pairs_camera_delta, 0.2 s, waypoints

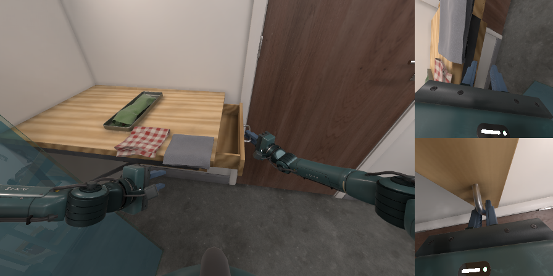R 182 -17 732, -54 -52 66, 1 -79 -62, 10. L -144 127 497, 39 1 92, -9 100 3, 31. Base. Head 2 38. Camera 1181, 0 -79 -61

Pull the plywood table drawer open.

R: position x=+32 y=+3 z=-4 rotation rx=+0.1 ry=+0.8 rz=+0.4 grip=-10 | L: position x=+1 y=-1 z=-1 rotation rx=+0.0 ry=+0.2 rz=-0.4 | base forward=+0 left=+0 turn_left=+0.0 | head pan=+0.1 tilt=+0.0
